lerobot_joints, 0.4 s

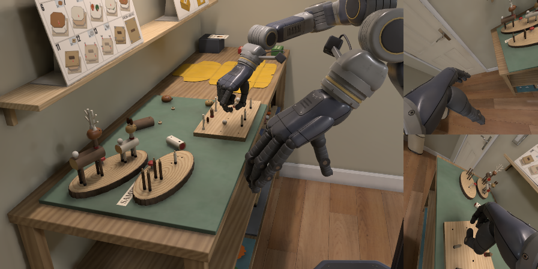R joints 74 73 -102 113 70 -44 0, 444 -184 89, 7 5 -100, 75 66 8, 4, tips 17 33 106, 18 61 108, 6 43 74, -10 40 66, -22 39 60. L joints 85 57 -48 123 60 -106 19, 374 380 234, 0 0 -100, -99 -17 0, 96, tips 15 12 123, 21 -106 124, 4 -106 125, -13 -107 122, -28 -104 102. Torso joints 561. Base. Camera 475 897 565, 5 -89 -45, -100 -4 -3
{"right_j1.pos": 74.0, "right_j2.pos": 73.3, "right_j3.pos": -101.6, "right_j4.pos": 112.8, "right_j5.pos": 70.1, "right_j6.pos": -44.3, "right_j7.pos": -0.3, "right_grip.pos": 4, "right_thumb_x.pos": 17.4, "right_thumb_y.pos": 33.1, "right_thumb_z.pos": 106.0, "right_index_x.pos": 18.2, "right_index_y.pos": 61.3, "right_index_z.pos": 107.6, "right_middle_x.pos": 6.0, "right_middle_y.pos": 43.5, "right_middle_z.pos": 73.8, "right_ring_x.pos": -9.7, "right_ring_y.pos": 40.5, "right_ring_z.pos": 65.8, "right_little_x.pos": -21.5, "right_little_y.pos": 39.2, "right_little_z.pos": 59.6, "left_j1.pos": 85.0, "left_j2.pos": 57.1, "left_j3.pos": -47.5, "left_j4.pos": 123.1, "left_j5.pos": 59.6, "left_j6.pos": -106.2, "left_j7.pos": 18.6, "left_grip.pos": 100, "left_thumb_x.pos": 15.1, "left_thumb_y.pos": 12.0, "left_thumb_z.pos": 123.1, "left_index_x.pos": 21.1, "left_index_y.pos": -105.7, "left_index_z.pos": 124.2, "left_middle_x.pos": 4.0, "left_middle_y.pos": -106.2, "left_middle_z.pos": 125.3, "left_ring_x.pos": -12.5, "left_ring_y.pos": -106.9, "left_ring_z.pos": 121.6, "left_little_x.pos": -28.1, "left_little_y.pos": -104.4, "left_little_z.pos": 102.2, "t1.pos": 561.1, "forward.pos": 0.0, "left.pos": 0.0, "turn_left.pos": 0.0}

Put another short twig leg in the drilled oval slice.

{"right_j1.pos": 82.5, "right_j2.pos": 70.8, "right_j3.pos": -107.4, "right_j4.pos": 113.0, "right_j5.pos": 70.7, "right_j6.pos": -41.3, "right_j7.pos": -8.0, "right_grip.pos": 5, "right_thumb_x.pos": 17.4, "right_thumb_y.pos": 33.2, "right_thumb_z.pos": 106.0, "right_index_x.pos": 17.5, "right_index_y.pos": 60.8, "right_index_z.pos": 107.3, "right_middle_x.pos": 5.8, "right_middle_y.pos": 43.9, "right_middle_z.pos": 73.9, "right_ring_x.pos": -9.7, "right_ring_y.pos": 40.1, "right_ring_z.pos": 65.2, "right_little_x.pos": -21.4, "right_little_y.pos": 39.2, "right_little_z.pos": 59.7, "left_j1.pos": 84.9, "left_j2.pos": 57.1, "left_j3.pos": -47.6, "left_j4.pos": 123.0, "left_j5.pos": 59.5, "left_j6.pos": -106.2, "left_j7.pos": 18.6, "left_grip.pos": 100, "left_thumb_x.pos": 15.1, "left_thumb_y.pos": 12.0, "left_thumb_z.pos": 123.1, "left_index_x.pos": 21.1, "left_index_y.pos": -105.7, "left_index_z.pos": 124.2, "left_middle_x.pos": 4.0, "left_middle_y.pos": -106.2, "left_middle_z.pos": 125.3, "left_ring_x.pos": -12.5, "left_ring_y.pos": -106.9, "left_ring_z.pos": 121.6, "left_little_x.pos": -28.1, "left_little_y.pos": -104.4, "left_little_z.pos": 102.2, "t1.pos": 561.0, "forward.pos": -0.1, "left.pos": 0.2, "turn_left.pos": 0.0}
